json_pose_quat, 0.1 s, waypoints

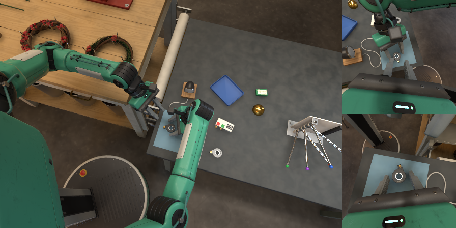R 528 136 897, -50 13 -86, 26 97 0, 57. L 487 181 1013, 36 -53 -77, -83 -56 0, 29. Camera 428 -118 1850, 12 31 -94, 94 -35 0
{"right": {"position": [0.528, 0.136, 0.897], "rotation": [0.265, -0.125, -0.956, -0.034], "gripper": 0.057}, "left": {"position": [0.487, 0.181, 1.013], "rotation": [0.159, 0.829, -0.444, 0.302], "gripper": 0.029}}

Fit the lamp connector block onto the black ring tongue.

{"right": {"position": [0.529, 0.136, 0.897], "rotation": [0.264, -0.126, -0.956, -0.034]}, "left": {"position": [0.487, 0.181, 1.012]}}
